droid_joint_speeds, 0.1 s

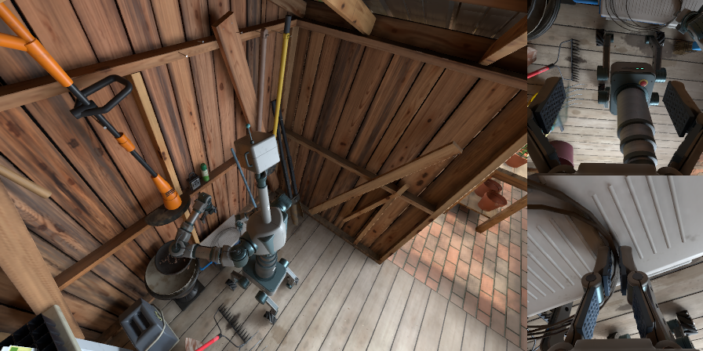R joints 36 19 -66 56 36 -57 69, 417 -175 318, 0 -2 -100, -47 -88 1, 7. L joints 96 34 -67 115 -86 110 -99, 439 108 903, -1 0 -100, 0 -100 0, 96. Torso joints 206. Base. Camera -278 591 2241, 36 -57 -74, -81 -58 6

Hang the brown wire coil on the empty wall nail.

[0.24, 0.04, -0.16, 0.31, -0.13, -0.60, -0.17, 1.00, 0.00, 0.00, 0.00, 0.00, 0.00, 0.00, 0.00, 0.00, 0.000, 0.000, 0.000, 0.00]
